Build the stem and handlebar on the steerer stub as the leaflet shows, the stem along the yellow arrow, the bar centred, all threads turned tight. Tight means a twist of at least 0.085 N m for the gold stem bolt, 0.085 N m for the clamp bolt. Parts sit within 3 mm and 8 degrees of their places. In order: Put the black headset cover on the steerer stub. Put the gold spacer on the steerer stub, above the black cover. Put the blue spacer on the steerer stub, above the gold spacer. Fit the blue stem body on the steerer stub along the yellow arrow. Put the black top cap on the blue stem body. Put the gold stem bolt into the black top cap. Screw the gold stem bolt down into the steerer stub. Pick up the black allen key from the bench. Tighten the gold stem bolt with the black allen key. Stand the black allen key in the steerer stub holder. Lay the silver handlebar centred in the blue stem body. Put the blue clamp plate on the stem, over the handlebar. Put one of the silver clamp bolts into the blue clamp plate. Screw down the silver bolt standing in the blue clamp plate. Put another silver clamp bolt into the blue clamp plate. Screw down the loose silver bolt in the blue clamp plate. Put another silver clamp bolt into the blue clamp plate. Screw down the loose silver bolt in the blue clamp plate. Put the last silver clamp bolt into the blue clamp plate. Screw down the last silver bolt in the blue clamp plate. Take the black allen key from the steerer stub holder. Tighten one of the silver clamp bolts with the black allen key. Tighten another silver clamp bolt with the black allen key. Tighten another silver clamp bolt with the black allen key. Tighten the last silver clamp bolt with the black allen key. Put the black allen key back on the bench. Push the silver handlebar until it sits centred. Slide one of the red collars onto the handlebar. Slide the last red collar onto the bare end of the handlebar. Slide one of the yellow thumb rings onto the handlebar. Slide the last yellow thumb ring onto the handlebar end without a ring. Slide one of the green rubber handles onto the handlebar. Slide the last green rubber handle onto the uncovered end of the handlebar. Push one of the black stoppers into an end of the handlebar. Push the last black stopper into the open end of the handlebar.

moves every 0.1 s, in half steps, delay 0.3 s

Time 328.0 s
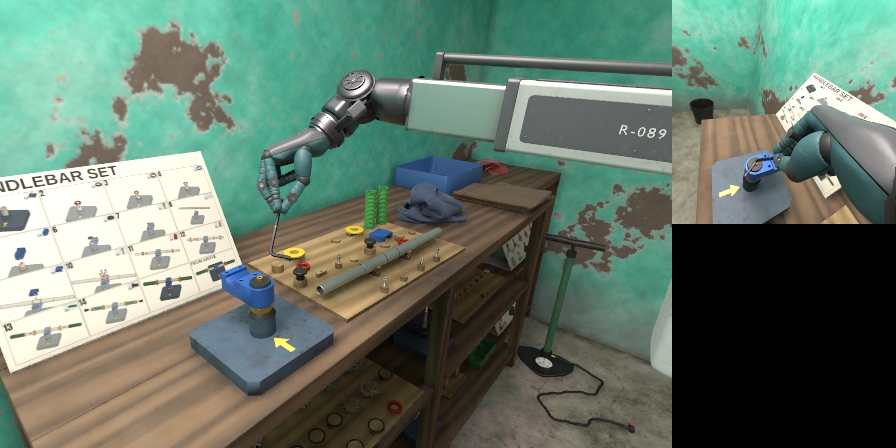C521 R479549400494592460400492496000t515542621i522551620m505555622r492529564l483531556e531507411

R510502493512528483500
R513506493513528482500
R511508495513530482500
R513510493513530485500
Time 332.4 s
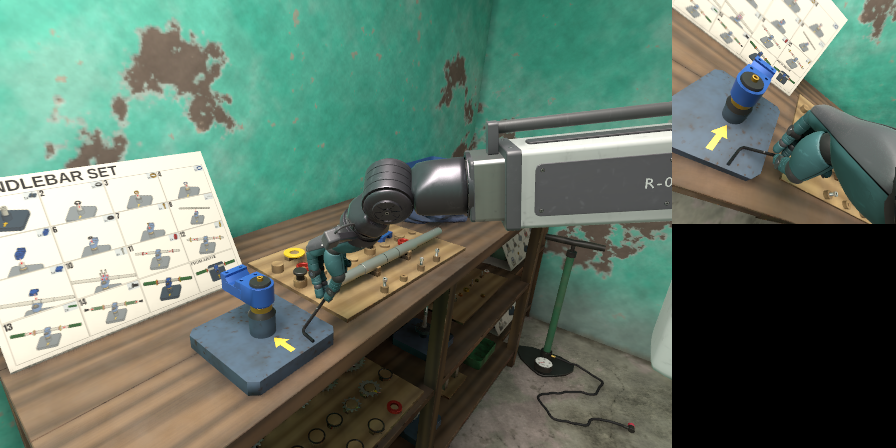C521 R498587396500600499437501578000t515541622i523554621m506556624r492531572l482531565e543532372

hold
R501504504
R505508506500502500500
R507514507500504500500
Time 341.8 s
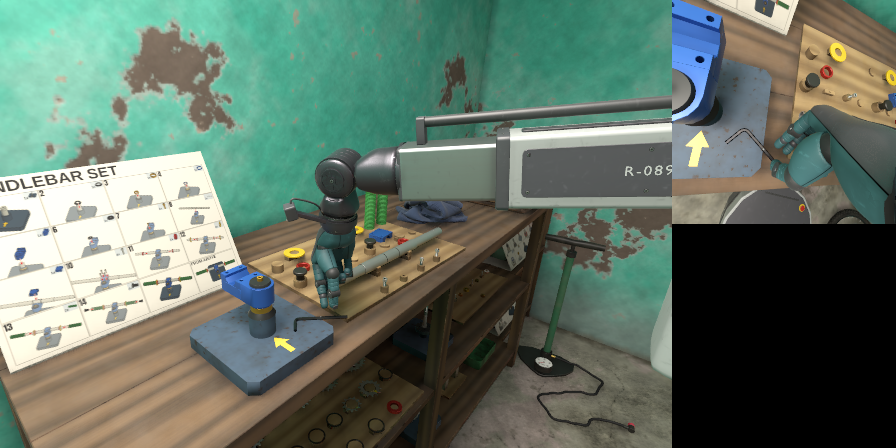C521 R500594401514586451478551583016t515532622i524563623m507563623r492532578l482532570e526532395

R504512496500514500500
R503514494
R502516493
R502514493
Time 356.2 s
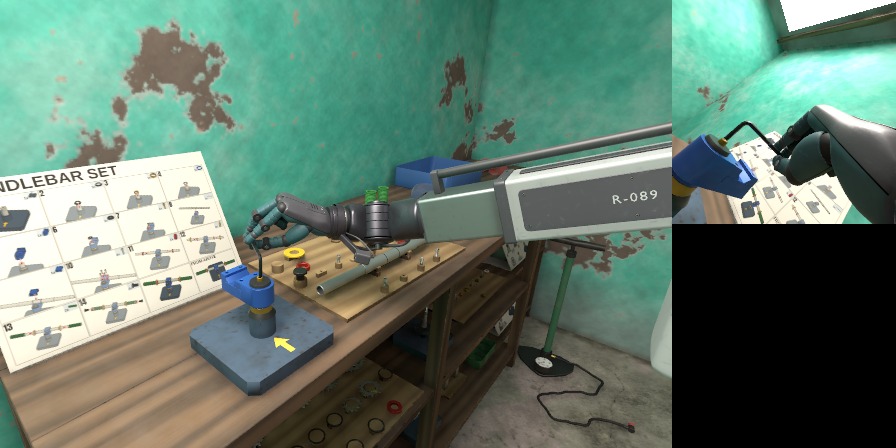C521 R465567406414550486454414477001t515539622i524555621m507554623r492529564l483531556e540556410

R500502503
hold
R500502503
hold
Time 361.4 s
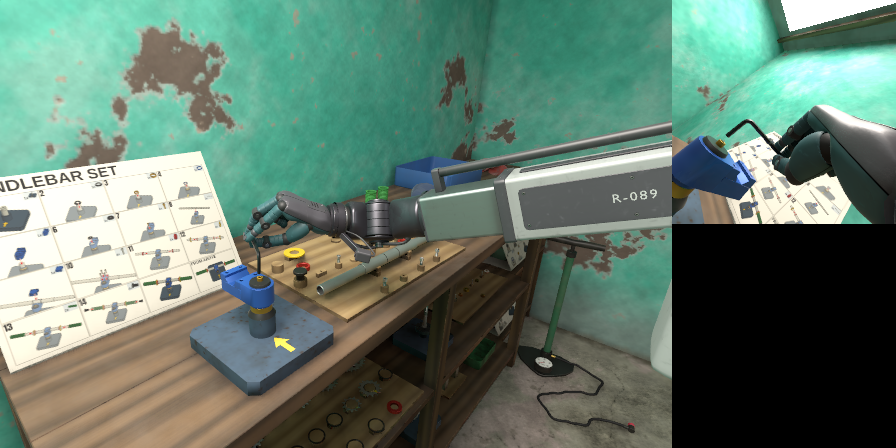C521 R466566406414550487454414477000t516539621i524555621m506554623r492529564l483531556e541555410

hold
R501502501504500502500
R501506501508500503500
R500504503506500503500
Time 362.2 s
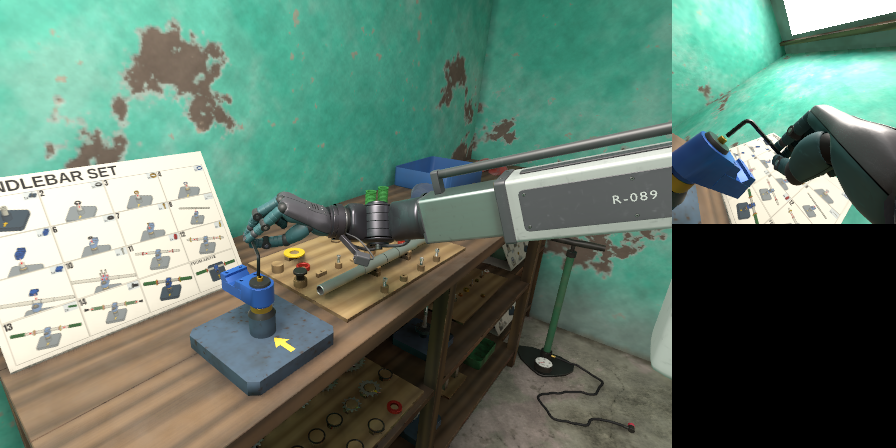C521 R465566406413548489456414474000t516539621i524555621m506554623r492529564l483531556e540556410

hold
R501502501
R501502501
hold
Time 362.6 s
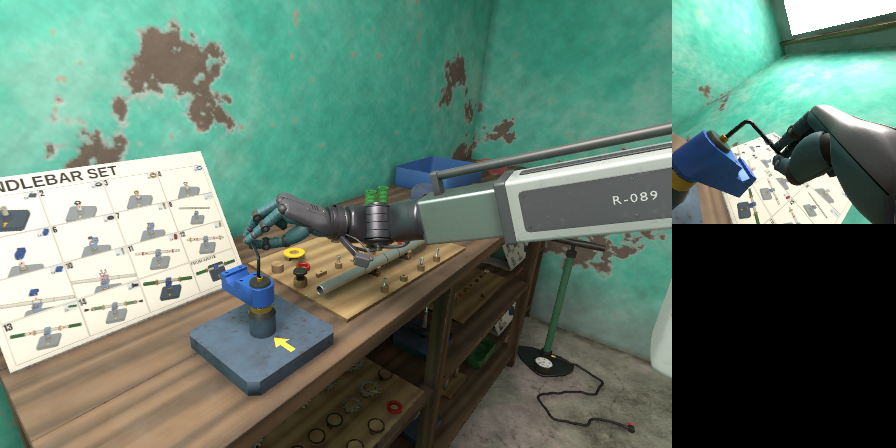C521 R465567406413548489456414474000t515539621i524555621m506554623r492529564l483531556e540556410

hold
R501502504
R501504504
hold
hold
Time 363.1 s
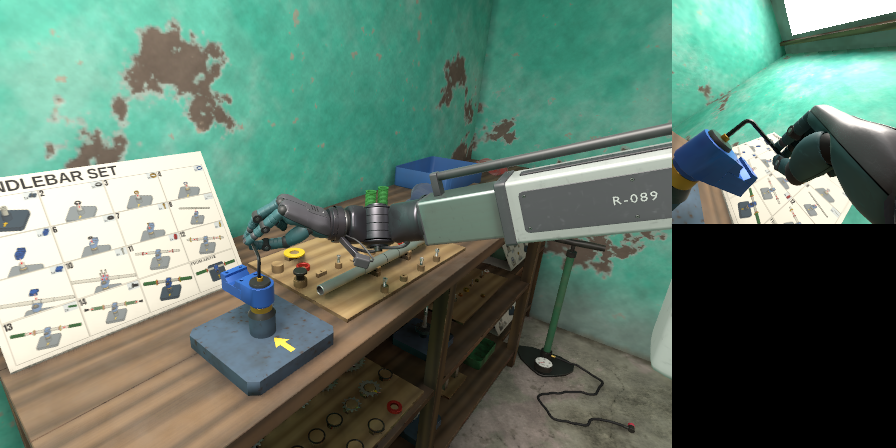C521 R465567406413548489456414474000t515539621i524555621m506554623r492529564l483531556e540557410

hold
R499500501500494500500
R497500503500490500500
hold
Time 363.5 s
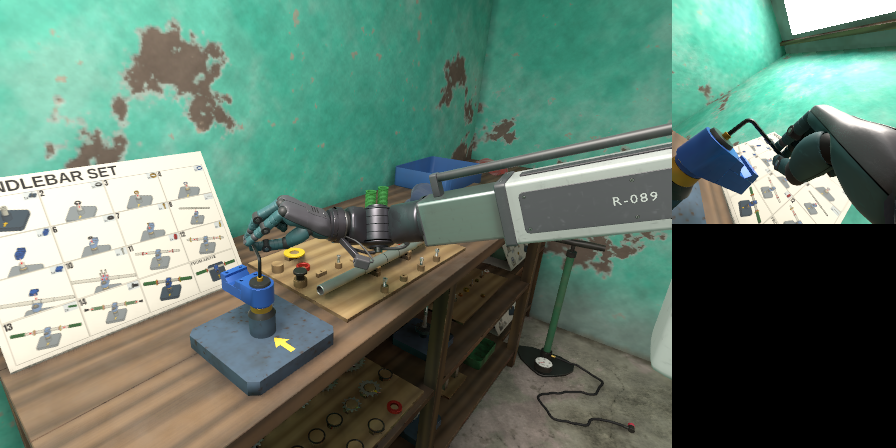C521 R465568406413548489456414474000t515539621i524556621m506554623r492529564l483531556e540557410

hold
R503498503500504500500
R504500504500508500500
R503500506500508500500
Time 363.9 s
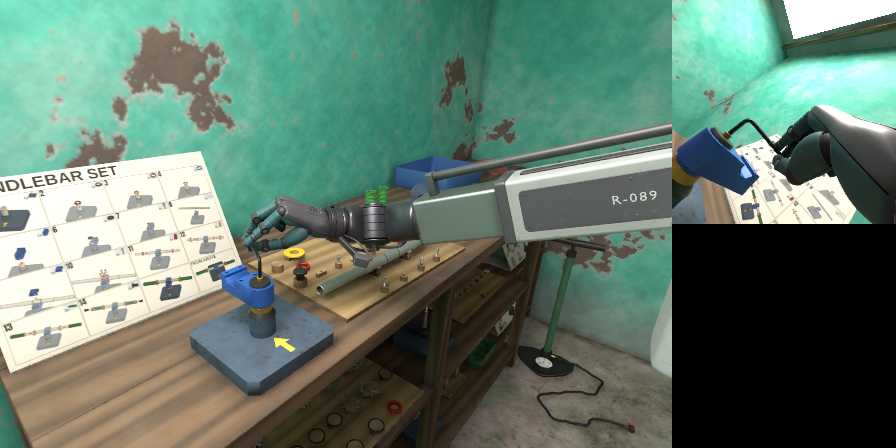C521 R465568406414548485457414472000t515539621i524556621m506554623r492529564l483531556e539557412

R501500504
R501498501500508500500
R503498500500512500500
R504500502500508500500
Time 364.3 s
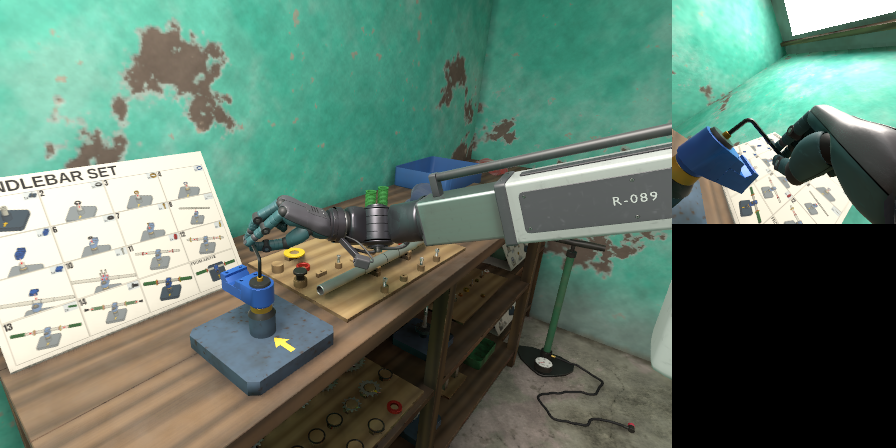C521 R465568406413549489455414474000t516539621i524556621m506554623r492529564l483531556e540557410

hold
R497500500500494500500
R493500498500488500500
hold
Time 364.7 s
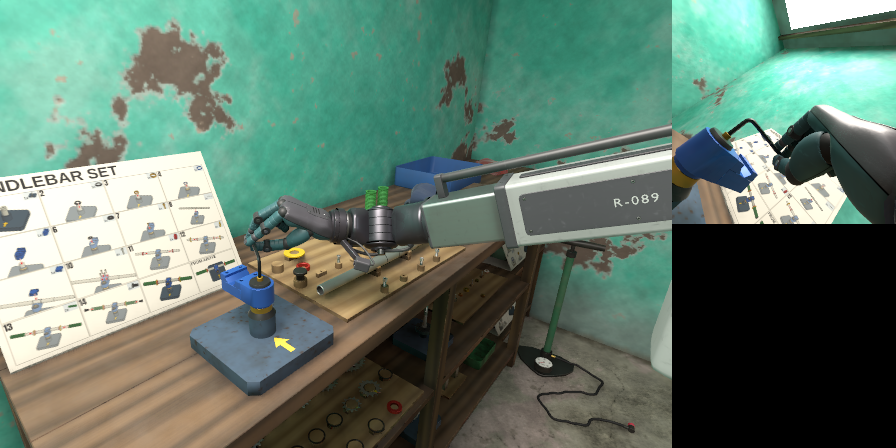C521 R466568406413549494454415476000t515539621i524556621m506554623r492529564l483531556e542557408

R500498503499496501500
R501498501499492501500
R499500501500488500500
hold
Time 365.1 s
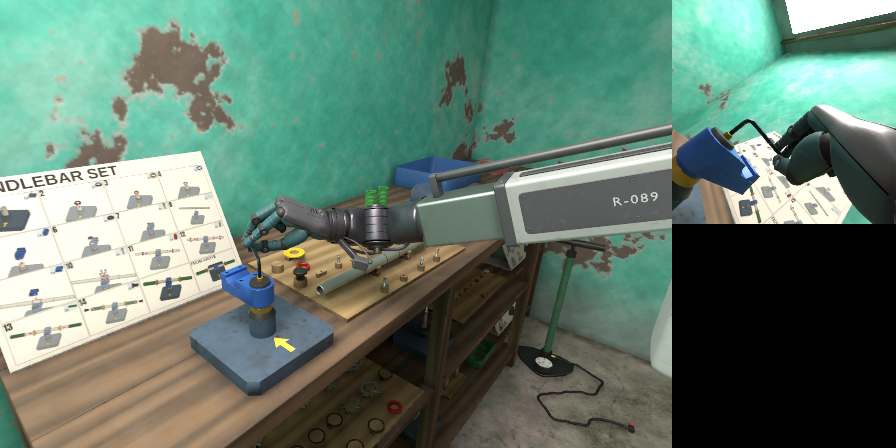C521 R465568405413549489455414474001t515539621i524555621m506554623r492529564l483531556e540557410

R500500500500496500500
R500500503500494500500
R498500504500492500500
R500500503500494500500
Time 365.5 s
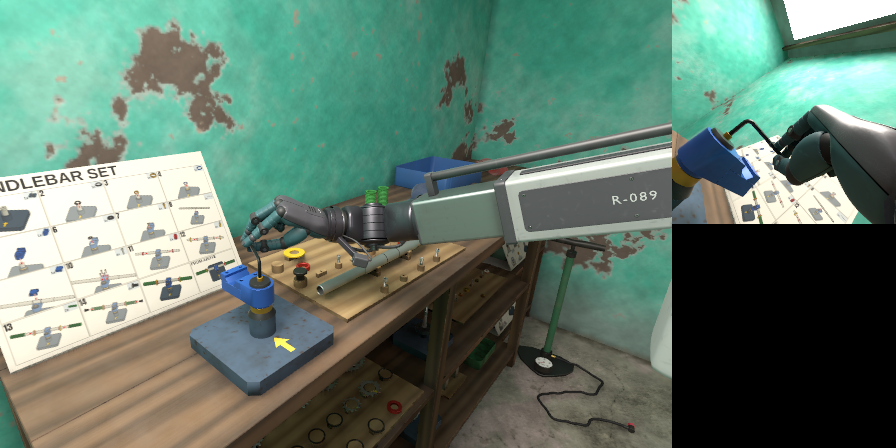C521 R465568405414548484457414471000t515539621i524556621m506554623r492529564l483531556e538557412

R503500503500500500500i499495499m500493497
R506500503500510500500
R508500503500518500500
R511500503500522500500
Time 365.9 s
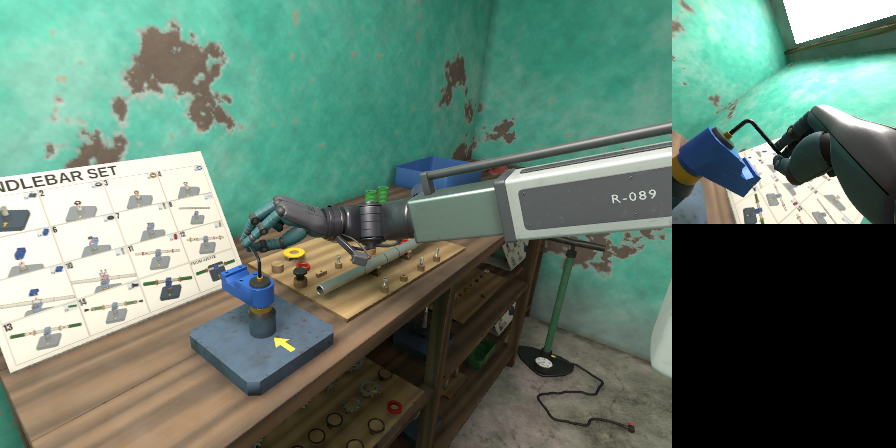C521 R464568405415548481458414469001t515539621i524556621m506554623r492529564l483531556e537557414

R510500505500522500500
R507500504500514500500
R503500503
R496500501499492501500
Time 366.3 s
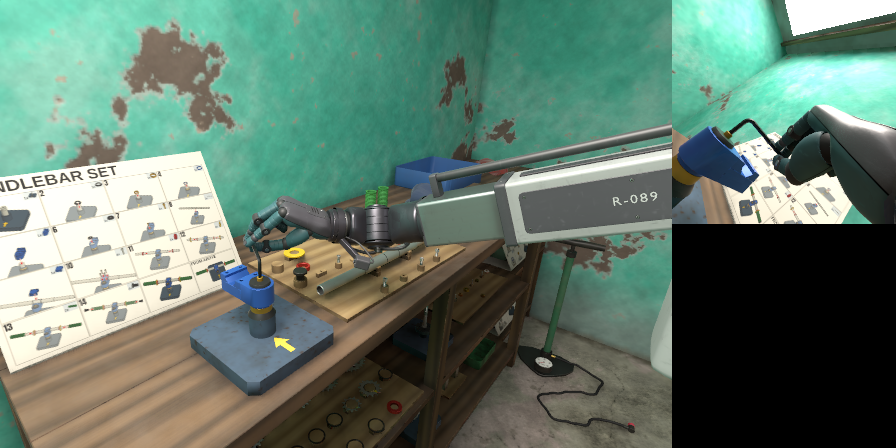C521 R466568406413549491455415474000t515539621i524555621m507554623r492529564l483531556e541557409

R493498501499484501500
R494500503500488500500
hold
hold
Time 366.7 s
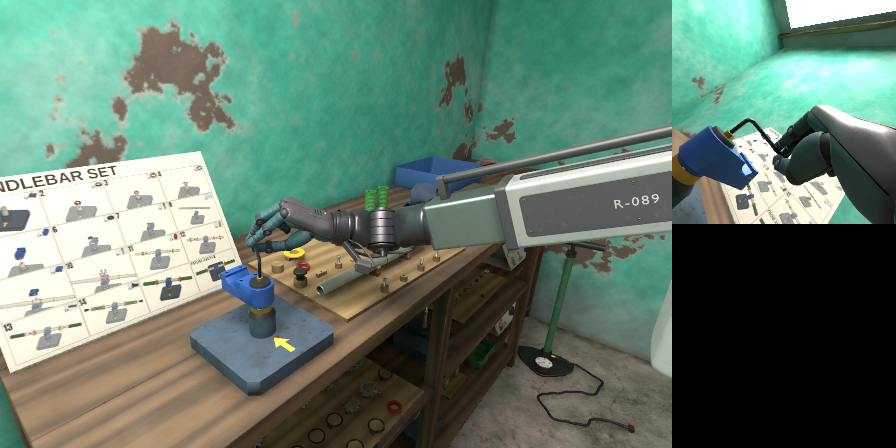C521 R466568406413548492455414475000t515539621i524555621m507554623r492529564l483531556e541558409

hold
R500502503494500497500
R500504506489500497500
R500506506489500497500
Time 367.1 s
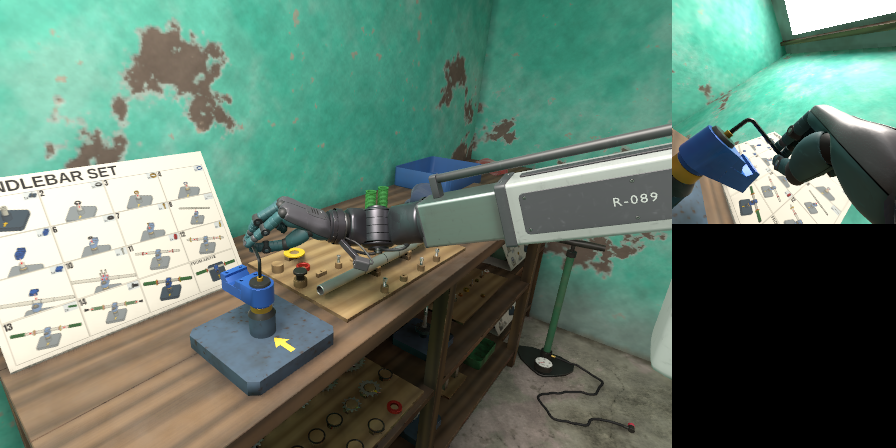C521 R465568406413548489456414474000t515539621i524555621m507554623r492529564l483531556e540558410

R500506506489500497500
R500506506487500495500
R500506506489500497500
R500504503493500498500
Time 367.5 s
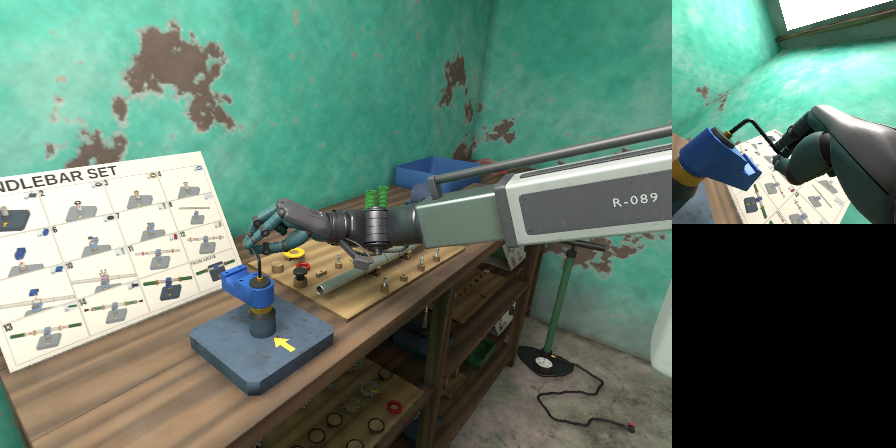C521 R465570406414550485453414481000t515539621i524555621m507554623r492529564l483531556e540559411

Rt501509497i499497499m499494497
Rt500503499i500499500m500498499r500500499
Rt500499500i500501500m500501500r499500500l499500500
Rr499500500l499500500
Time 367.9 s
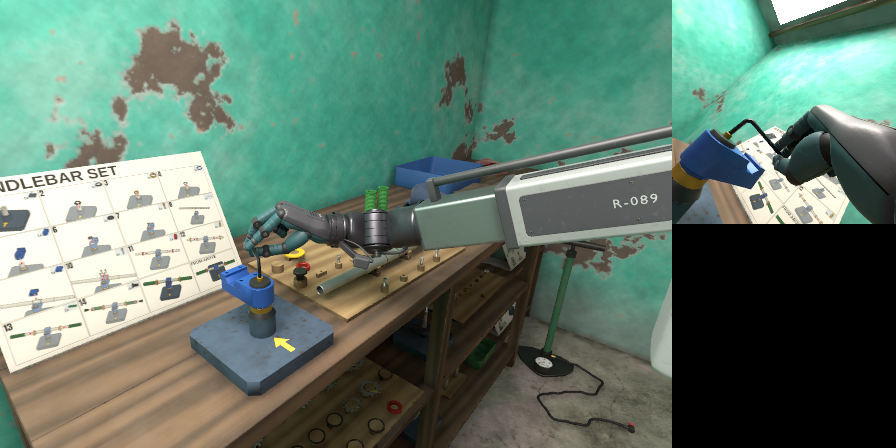C521 R465571407415550482452414486001t515539621i524555621m507554623r492529564l483531556e540559411

Rt500499500i500501500m500501500r500501500l501500500
Rm500501500r501500500l501500500
Rt500497500i500503501m500503500
Rt500494500i500507502m500508500r500500503l500500502
R501500504t500493500i500508501m499509500r499499506l500500508
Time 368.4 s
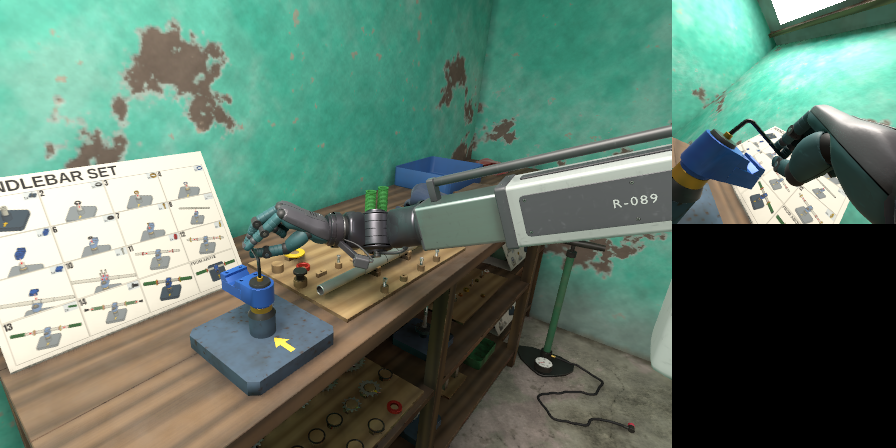C521 R465571406415550482452414485004t515537622i524557622m507556623r492529564l483531556e540559411

Rr499501509l500500507
Rt500498500i500502500l500501509
Rr500502505
Rr500502504l500502504
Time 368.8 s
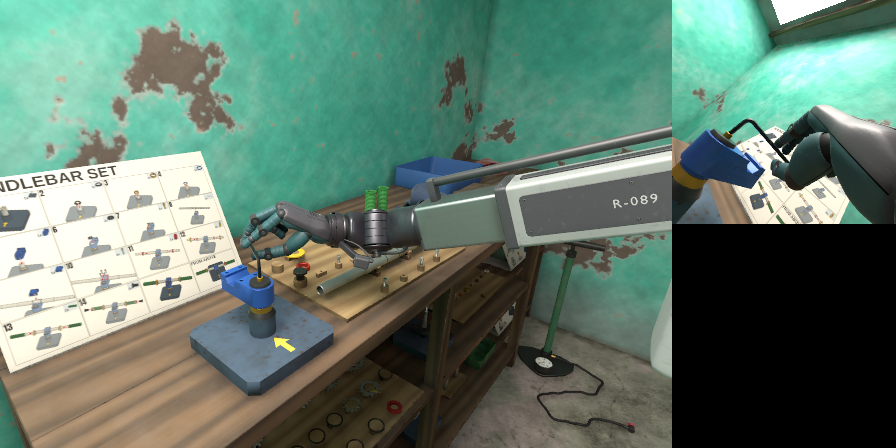C521 R465571407415550482452414485017t515531622i524564623m507564623r492529569l482530561e540560411

Rr500501503l500502504
R501498501l500501502
R508494503l500500502
R518490505
R522488506l500500502
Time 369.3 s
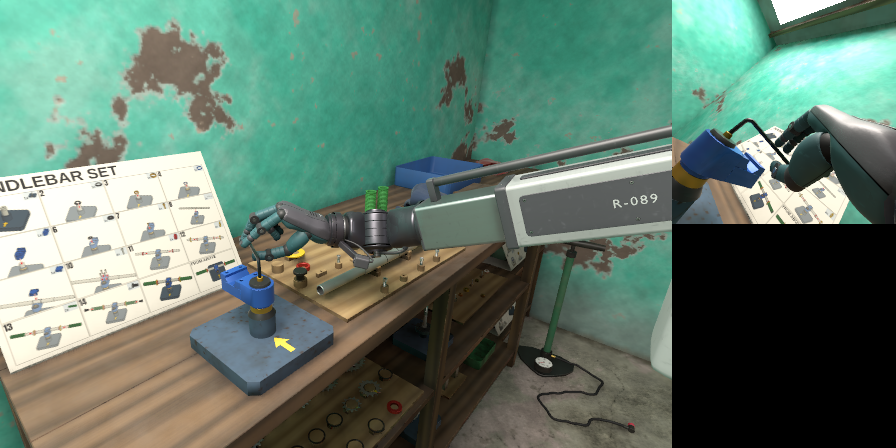C521 R465571407415550482452414485020t515530622i524565623m506565623r492531577l482532569e540559411

R521486508
R521486508
R520488506
R513494505
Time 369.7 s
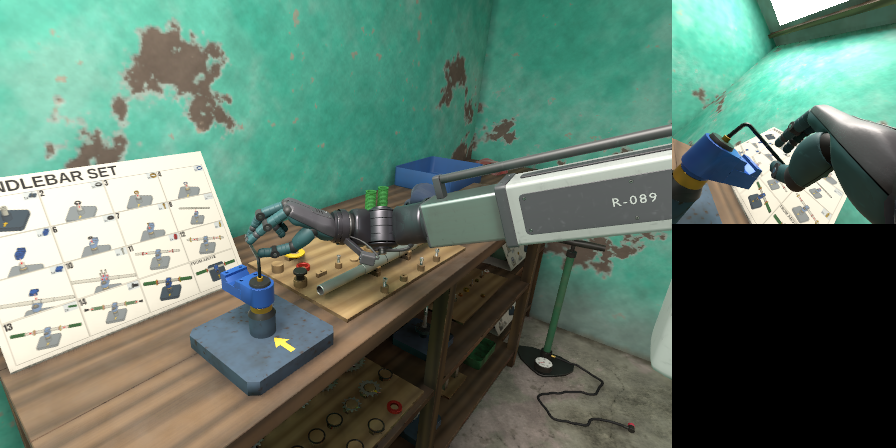C521 R469568407415550482452414485020t515530622i524565623m506565623r492531578l482532570e544557412

hold
hold
R497496503502490493500m500498499
R494494503503480486500t500501500i500499500m500499499
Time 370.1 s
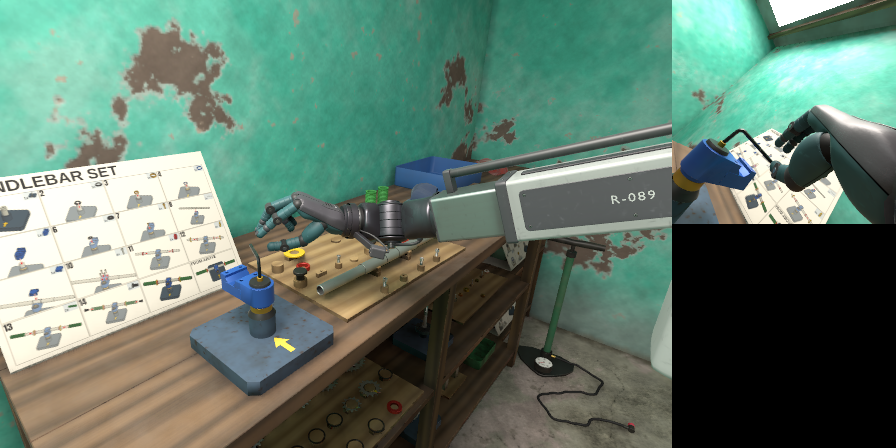C521 R472566408415550482452414485020t515530622i524565623m506565623r492531578l482532570e546556412

R493494504505476479500m500499500
R493492504507476475500
R491492503507478472500
R490492501507480469500
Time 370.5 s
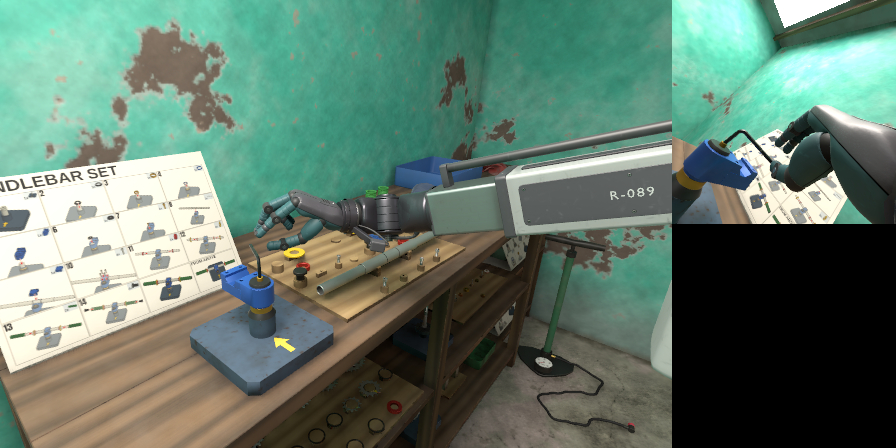C521 R471566408421556475448417479019t515531622i524565623m506564623r492531578l482532570e543551417

R490492501508482468500
R489490500510486466500
R489490500510490466500
R490490498512494466500
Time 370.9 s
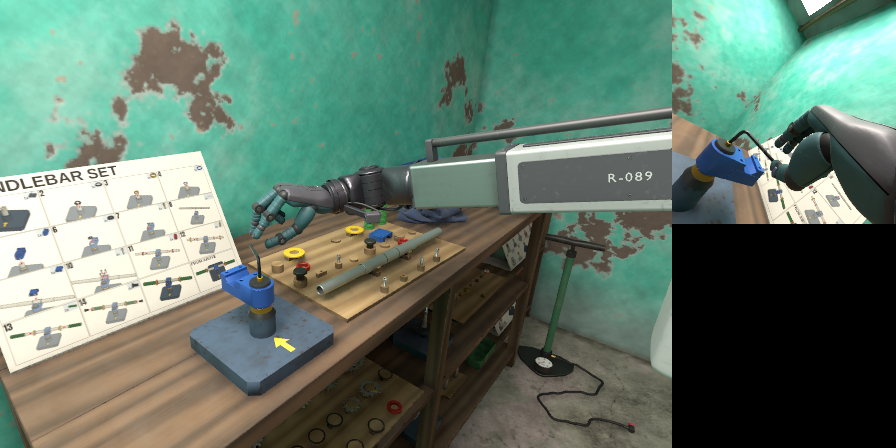C521 R470565407441573467435432465018t515531622i524564623m506564623r492531578l482532570e534540423

R490492498515498467500
R489492497515502467500
R490494498517508468500
R490494495518514469500
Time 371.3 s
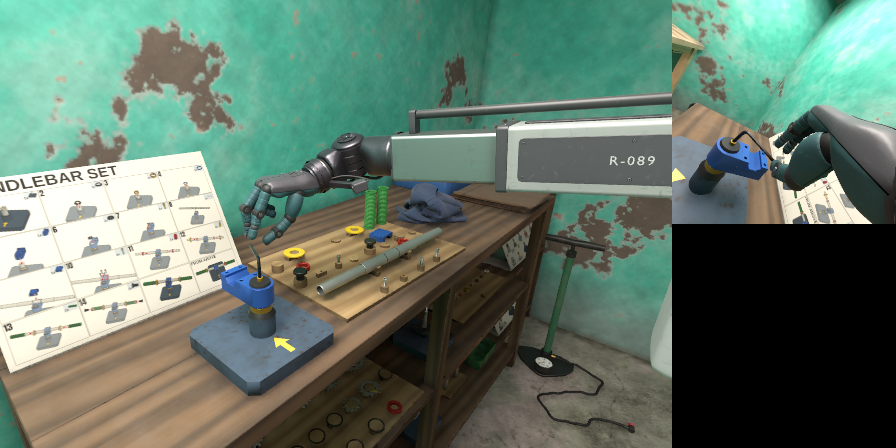C521 R468564407464589471423454455018t515531622i524564623m506564623r492531578l482532570e525528423

R490496495518516472500
R492498497518514472500
R493504498516510476500
R493508498512508483500
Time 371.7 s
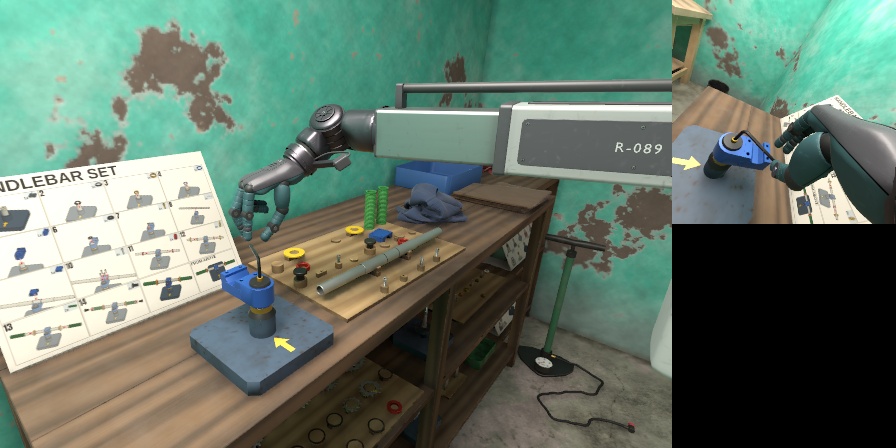C521 R466564406486598484412480457018t515531622i524564623m506564623r492531578l482532570e517518416

R497508500506504492500
hold
hold
hold
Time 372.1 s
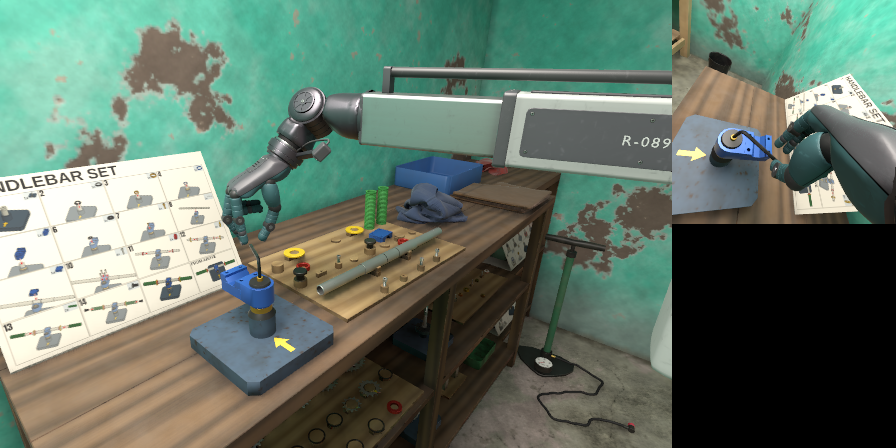C521 R465565405501600495407499463018t515531622i524564623m506564623r492531578l482532570e512515411

R501508501499500501500
R501520501498498504500
R500522503498498504500
R500518503
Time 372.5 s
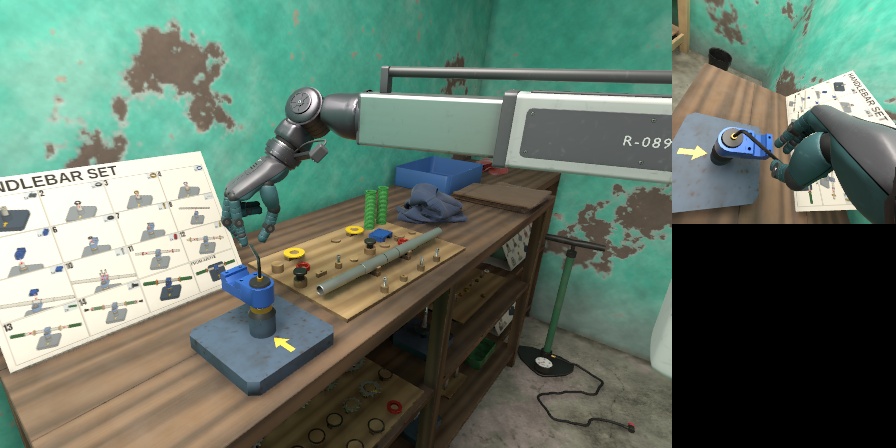C521 R465566405501600495407499463018t515531622i524564623m506564623r492531578l482532570e512516411

R501510501
hold
hold
Rt500503500i500497500m500496500
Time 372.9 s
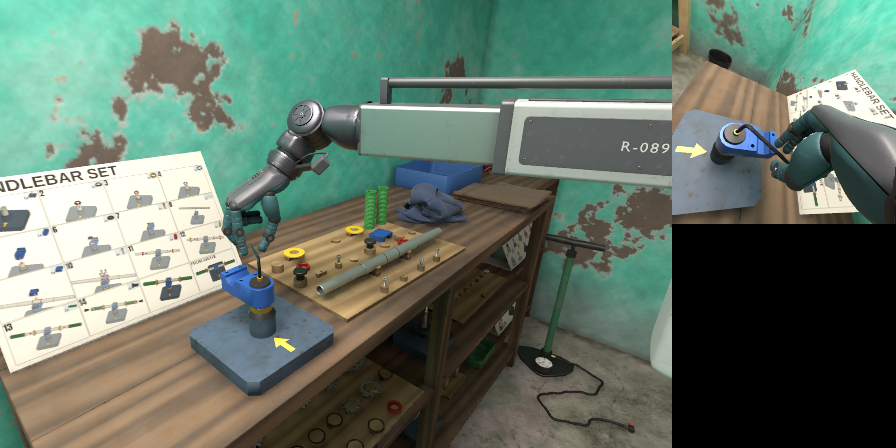C521 R465570405499600494407497462018t515531622i524564623m506564623r492531578l482532570e513519411

Rt500504500i500496499m500494499
Rt500504500i500496499
Rt500504500i500497499m500495500
Rt500504500i500499500m500496500
Rt500504500i500501500m500496500
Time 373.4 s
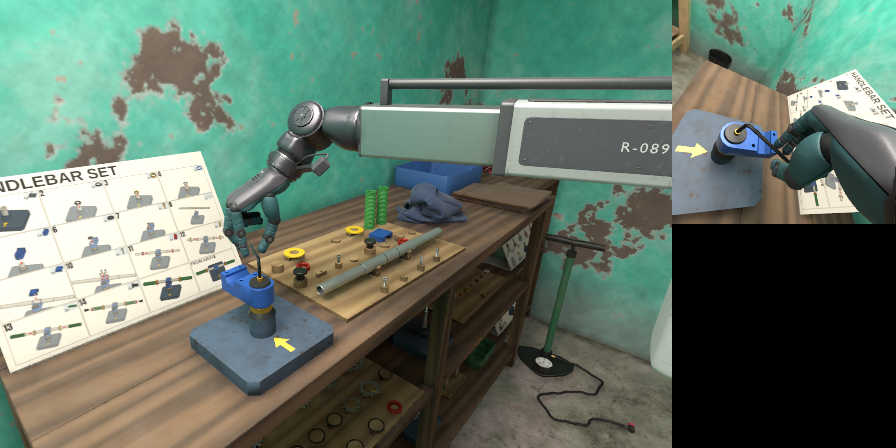C521 R465570405499600494407497462011t515534622i524561622m506560623r492531578l482532570e513519411

Rt500504500m500495500
Rt500502500i499500500m499500500
Rt500499500i500500501
Rm500501499
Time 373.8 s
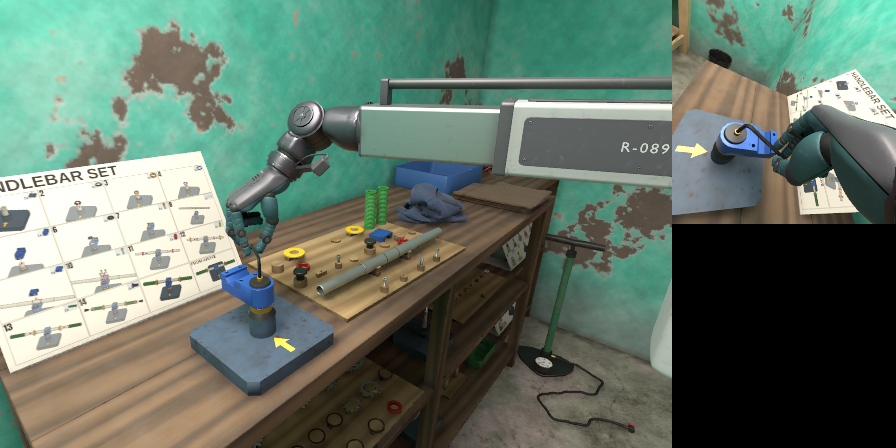C521 R465570405499600494407497462005t515538622i524560622m507556623r492531578l482532570e513519411

Ri500499500
Ri500497500
Ri500495499
hold
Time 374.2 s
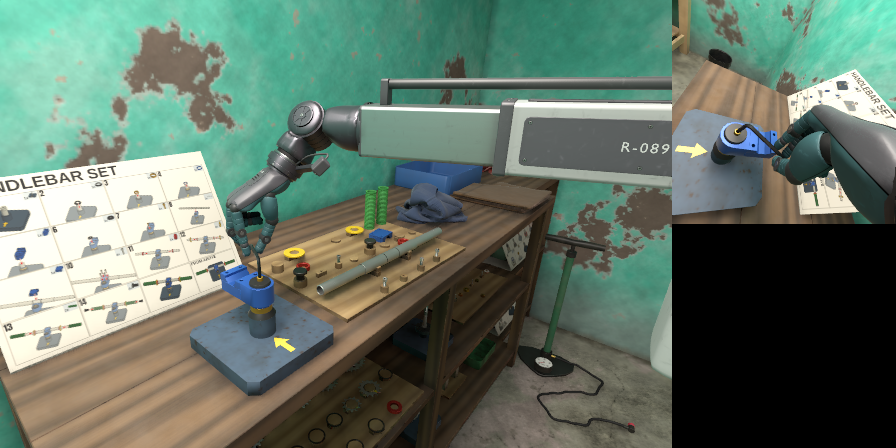C521 R465570405499600494408497462006t515537622i524560622m506556623r492531578l482532570e513519411

Ri500495499
Rt500502499i500499500
Rt500507498i499498500m500497499r500500497l501500498
Rr500499496l501499496
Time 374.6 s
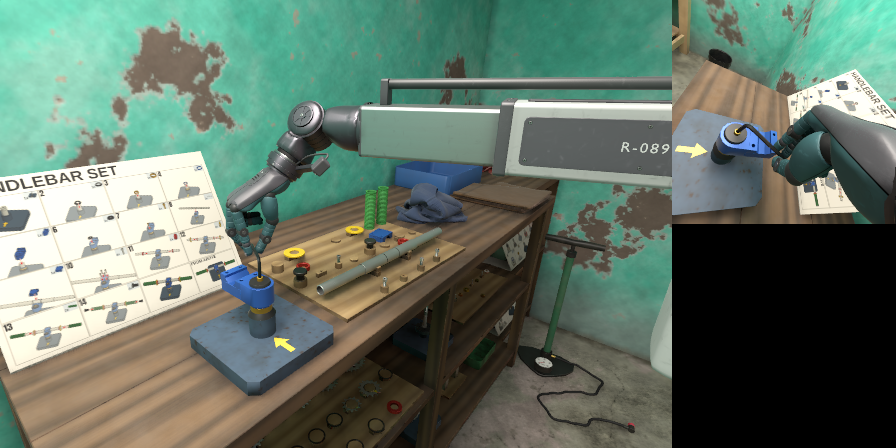C521 R465570405499600494407497462004t515537622i524556621m506556623r492531578l482532570e513519411

Ri499497499r500499496l502499496
Rr500499496l501499496
Rr500499496l501500497
Rr500499496l501500497
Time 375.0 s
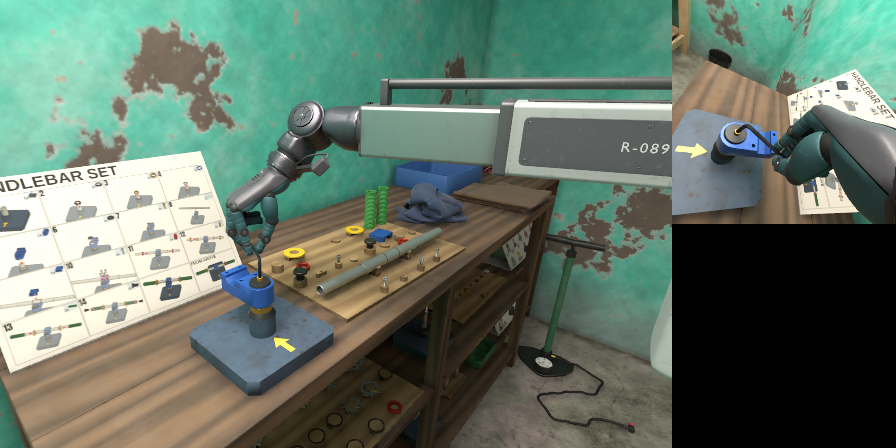C521 R465570405499600494407497462002t515539622i524556621m507555622r492531575l482531568e513519411

Rr500499496l501500497
R501498501503500503500t501509496i499495498m499496498r500499496l501500497
R501496499508500503500t501511496i499494498m499495498r500499496l501500497
R500492497511500500500r500499496l501500497
R500492497513500502500m500495498r500500496
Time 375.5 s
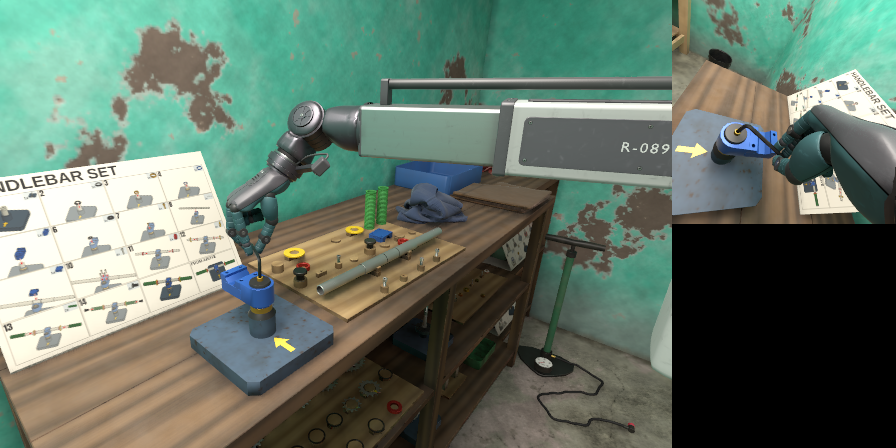C521 R465570405499600495407497462002t515539622i524556621m507555622r492529570l483531562e513519411

R502492496513500502500l500500498
R502492496513500502500r499500497
R500494497510500502500
hold
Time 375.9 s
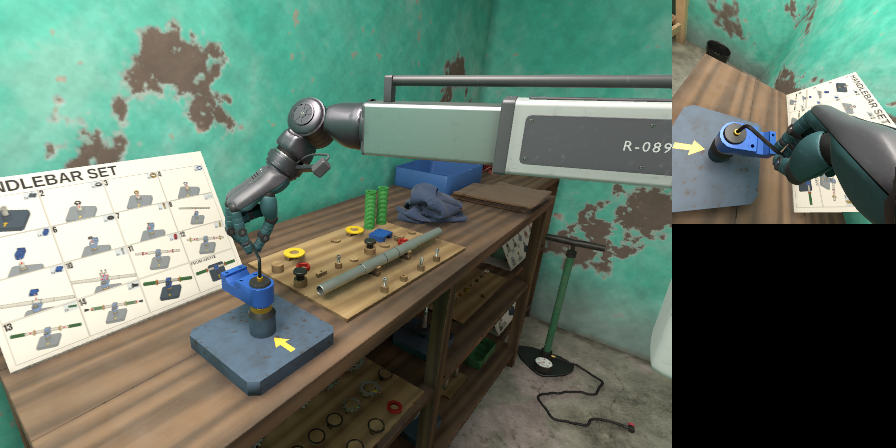C521 R465569405497600503407499462001t515539622i524555621m506555622r492528566l483531559e514517406

hold
hold
R508500503500512500500
R515500505500526500500
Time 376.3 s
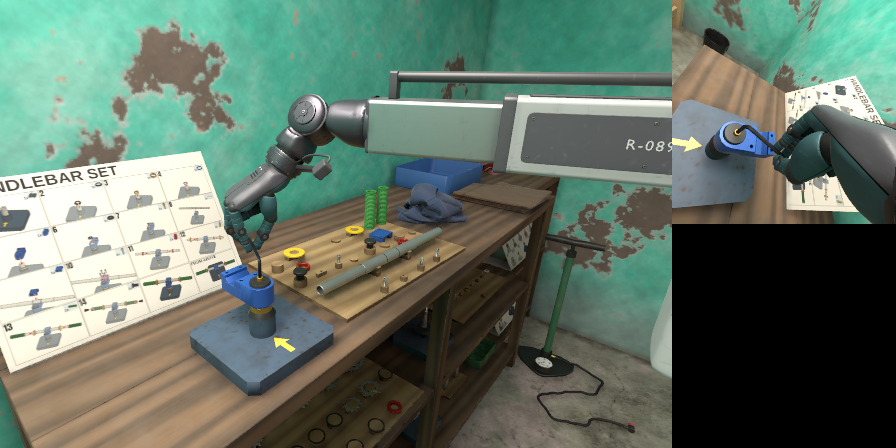C521 R465568404496600509408500462001t515539622i524555621m507555622r492528565l483531557e514517404

R517500506500530500500
R518500505500530500500
R517500503500530500500t502510496m499494497r500501498l501500500
R517498503500530500500t501509496m499496498
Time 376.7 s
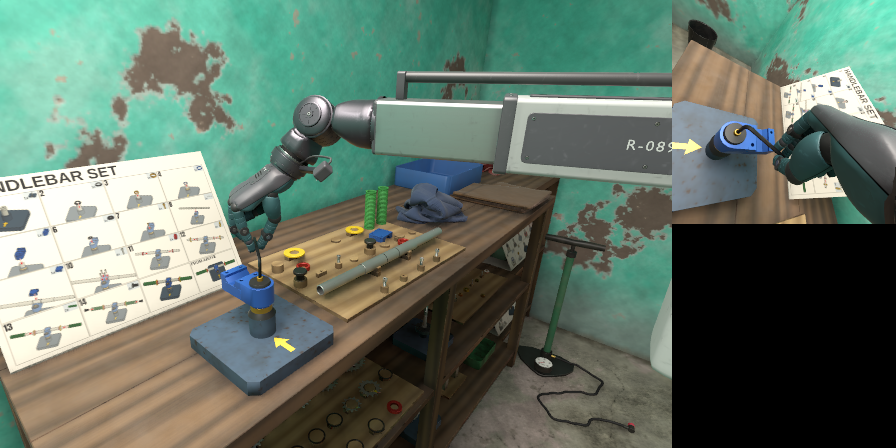C521 R467568405498600509403500476000t515540622i524555621m507555622r492528565l483531557e518517401

R518498502501530499500
R518498502501530499500t501507497i499495498
R517498501500530500500
R517498501500528500500
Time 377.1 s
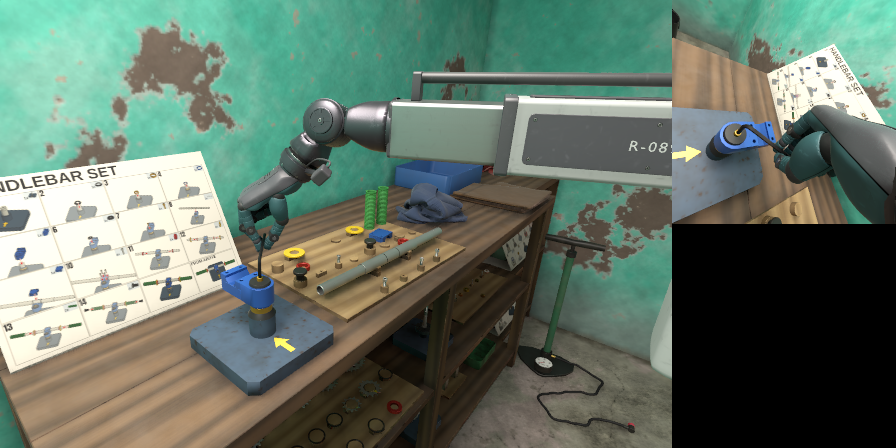C521 R471568405501600510400501500000t515543620i524554621m506553621r492529564l483531557e522517395

R517498498500528500500
R517498498500530500500
R516498496501530499500
R516500496501530499500
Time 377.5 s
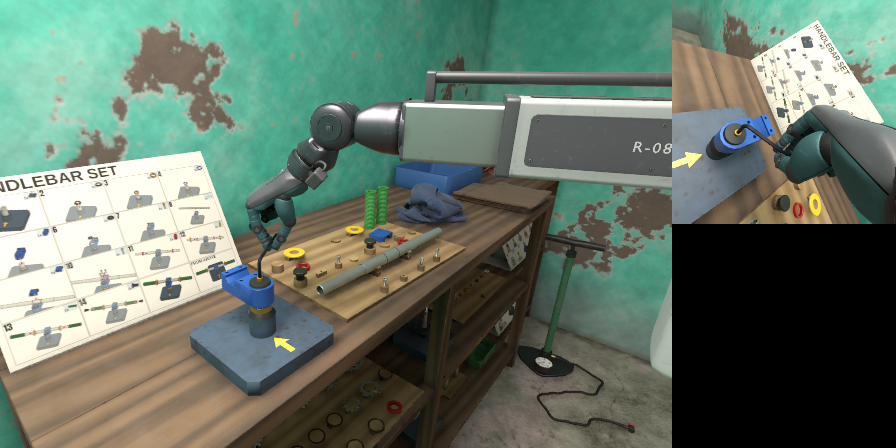C521 R475568404503600509402501522000t515543620i524554621m506553621r492529564l483531557e525516389

R517500495500530500500
R516498493500528500500
R514498492500528500500
R514498492500530500500
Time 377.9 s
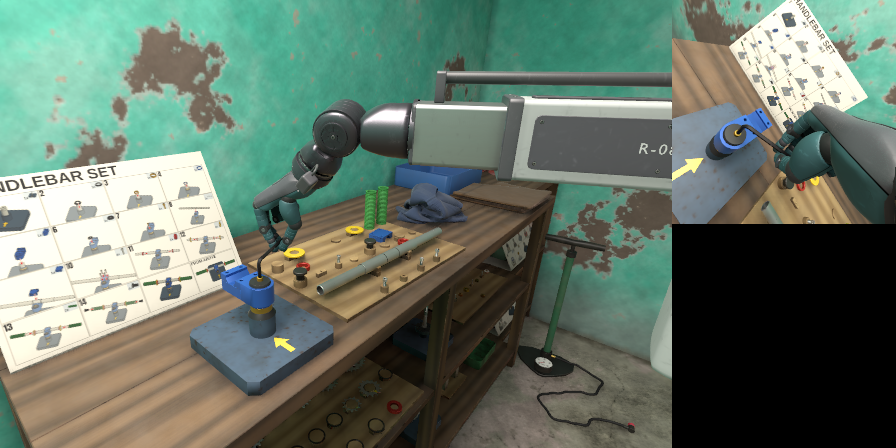C521 R478568403506599509410501544000t515543620i524554621m506553621r492529564l483531557e526516383

R514500492501530499500
R513500491501530499500
R512498489499530499500
R512498489499530499500
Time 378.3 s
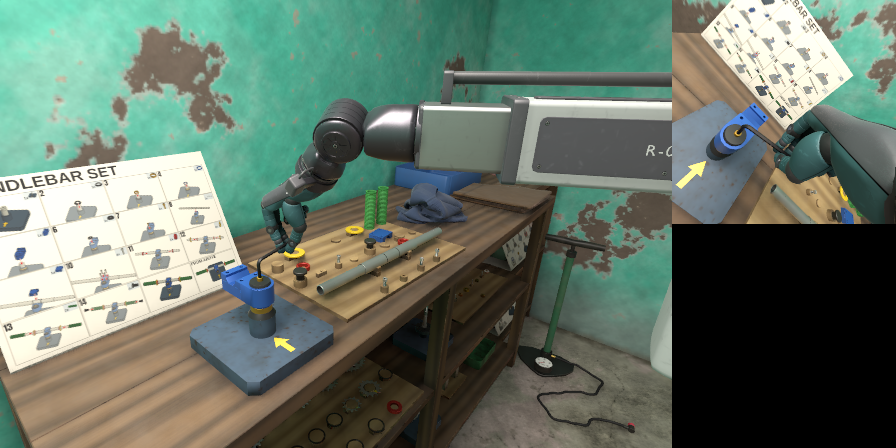C521 R481568401507599507421501561000t515543620i524554621m506553621r492529564l483531557e527516379

R512500489500528500500t500506497i498494498m500498499
R510500488500528500500
R509500489501530499500
R507498488500530497500
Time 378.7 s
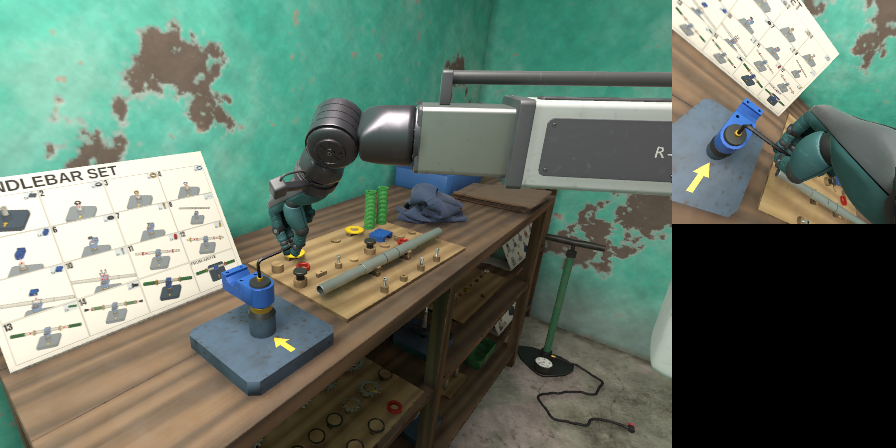C521 R484568398509599505439501579000t515543620i524554621m506553621r492529564l483531557e524516371

R507498488499528499500
R506498486500528500500
R506500486500530500500
R506500486499530499500
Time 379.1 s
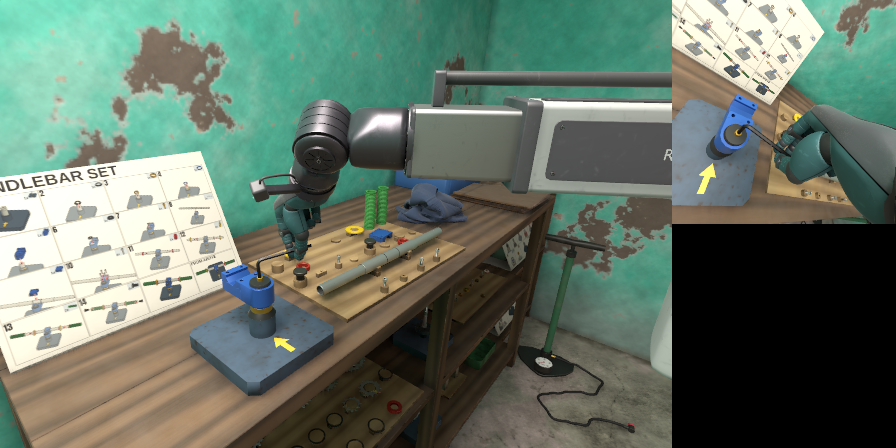C521 R486568395511599503459501591000t515543620i523554621m506553621r492529564l483531557e520516366

R505500485499530499500
R502498487500528500500
R502498493501516499500
Rt500506498m500497498
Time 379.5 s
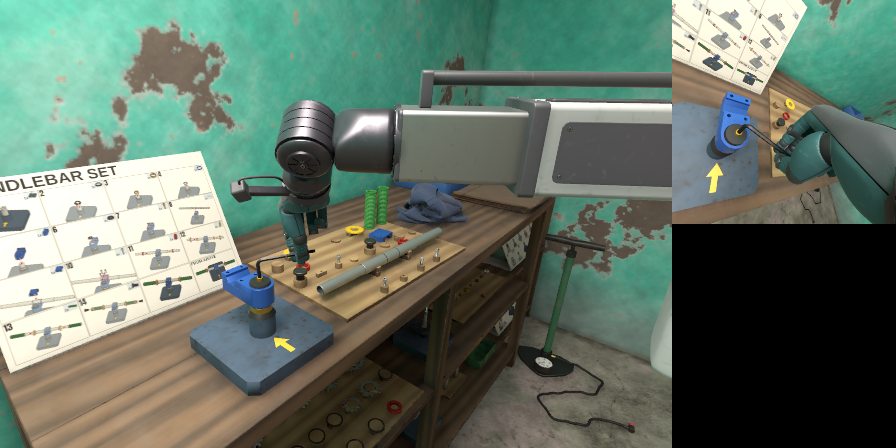C521 R487568391512599501481501598000t515543620i523554621m506553621r492529564l483531557e515516362

hold
hold
R498498507499490501500
R498498513499480501500
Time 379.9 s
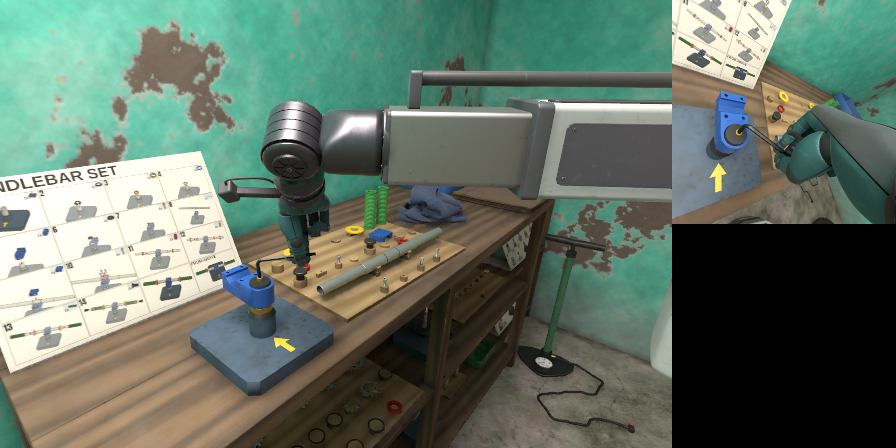C521 R487568390512599501488501599000t515543620i523554621m506552621r492529564l483531557e513517361

R498498516500476500500
R498498516500478500500i499495499m500498500
R500496511500484500500
R501496507500492500500
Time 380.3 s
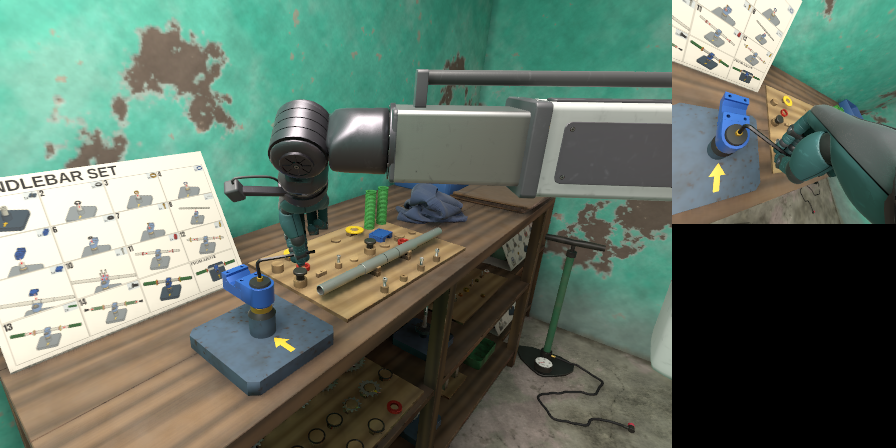C521 R487568392512599502476501597000t515543620i523553620m506552620r492529564l483531557e516516363

R503494503500500500500m500498499
R503494500500506500500
R503494500t499507497m500498499
R501492504499498501500
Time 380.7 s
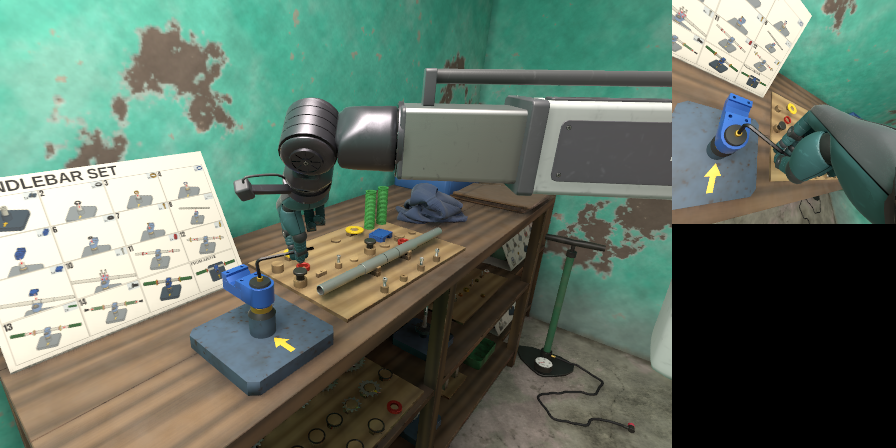C521 R486567393512599502470501595000t515542621i523554621m506552621r492529564l483531557e518516364

R501488504
R503486503
R501484501
R500484503
